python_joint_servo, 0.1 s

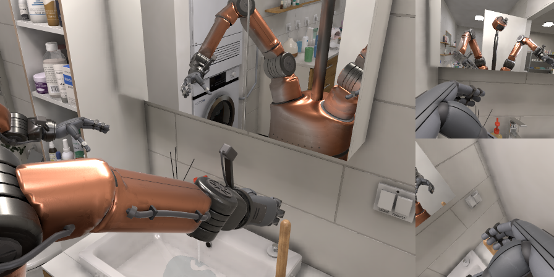R joints -10 -8 -30 126 77 5 -15, 473 -314 1299, 69 61 -39, 51 -79 -34, 65, tips 13 0 105, 18 77 106, 3 78 105, -11 78 102. L joints 12 18 -18 115 102 51 -87, 530 246 1237, 37 -79 -49, -93 -27 -26, 81, tips 13 10 103, 18 -89 104, 3 -89 105, -11 -90 102. Torso joints 247. Camera -68 -619 1731, 71 55 -45, 61 -79 -1
right.servo_j([-0.173, -0.140, -0.515, 2.197, 1.345, 0.095, -0.262])
right.gripper.move(0.065)
right.move_thumb(0.013, 0.000, 0.105)
right.move_index(0.018, 0.077, 0.106)
right.move_middle(0.003, 0.078, 0.105)
right.move_ring(-0.011, 0.078, 0.102)
left.servo_j([0.202, 0.319, -0.309, 2.009, 1.780, 0.882, -1.517])
left.gripper.move(0.081)
left.move_thumb(0.013, 0.010, 0.103)
left.move_index(0.018, -0.089, 0.104)
left.move_middle(0.003, -0.089, 0.105)
left.move_ring(-0.011, -0.090, 0.102)
torso.move(0.247)

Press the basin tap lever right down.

right.servo_j([-0.038, -0.086, -0.309, 2.185, 1.399, -0.095, -0.309])
right.gripper.move(0.060)
right.move_thumb(0.013, 0.003, 0.104)
right.move_index(0.018, 0.075, 0.105)
right.move_middle(0.003, 0.077, 0.105)
right.move_ring(-0.011, 0.076, 0.102)
left.servo_j([0.154, 0.414, -0.291, 1.918, 1.753, 0.815, -1.597])
